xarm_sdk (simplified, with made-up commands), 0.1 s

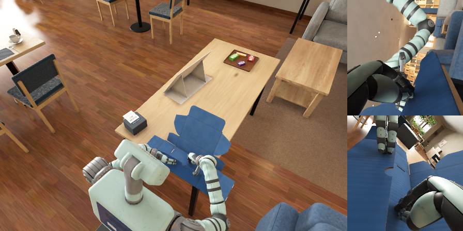R 494 -13 13, 7 16 -98, 37 91 18, 0, tips 10 35 100, 18 38 104, 2 41 104. L 419 58 50, 53 -63 -57, 21 75 -63, 0, tips 14 -40 104, 19 -47 106, 4 -40 104. Base. Camera -91 -295 1195, 54 37 -76, 57 -82 -1
right.set_servo_cartesian([494.4, -12.6, 13.3, 169.9, 0.4, 158.1])
right.set_gripper_position(0)
right.move_thumb(9.7, 35.4, 100.0)
right.move_index(18.3, 38.4, 104.0)
right.move_middle(2.5, 41.1, 103.8)
left.set_servo_cartesian([419.2, 57.9, 50.0, -132.0, 32.2, -165.4])
left.set_gripper_position(0)
left.move_thumb(13.7, -40.4, 104.0)
left.move_index(18.5, -47.4, 106.0)
left.move_middle(4.1, -39.9, 104.0)
base.move(0.0, 0.0, 0.0)

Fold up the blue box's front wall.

right.set_servo_cartesian([493.9, -12.3, 4.8, 170.3, -0.1, 158.2])
right.move_thumb(9.7, 35.2, 100.5)
right.move_index(18.4, 38.6, 104.1)
right.move_middle(2.0, 43.6, 105.8)
left.set_servo_cartesian([416.6, 58.0, 50.0, -130.6, 34.7, -165.0])
left.move_thumb(13.7, -44.4, 102.0)
left.move_index(17.5, -41.4, 104.0)
left.move_middle(4.0, -38.7, 104.8)
